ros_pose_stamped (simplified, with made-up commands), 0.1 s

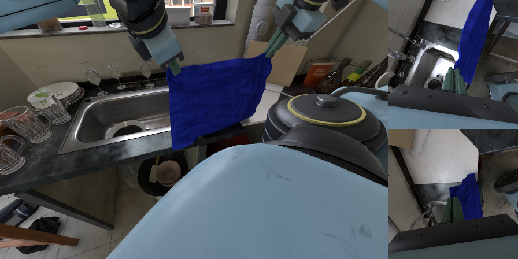R 158 -572 977, 34 -21 -92, -78 48 -40, 3. L 314 -313 973, 17 -56 -81, -84 34 -42, 3. Camera 69 -65 1106, 42 -56 -71, -80 -60 0
right_pose: {position: {x: 0.1578, y: -0.5719, z: 0.9772}, orientation: {x: -0.477, y: 0.855, z: -0.177, w: 0.101}}
right_gripper: {position: 0.0026}
left_pose: {position: {x: 0.3138, y: -0.3130, z: 0.9729}, orientation: {x: 0.488, y: -0.816, z: 0.301, w: 0.075}}
left_gripper: {position: 0.0027}

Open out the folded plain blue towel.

right_pose: {position: {x: 0.1865, y: -0.5899, z: 0.9588}, orientation: {x: -0.477, y: 0.853, z: -0.185, w: 0.102}}
right_gripper: {position: 0.0016}
left_pose: {position: {x: 0.3430, y: -0.3303, z: 0.9535}, orientation: {x: 0.476, y: -0.801, z: 0.352, w: 0.092}}
left_gripper: {position: 0.0000}
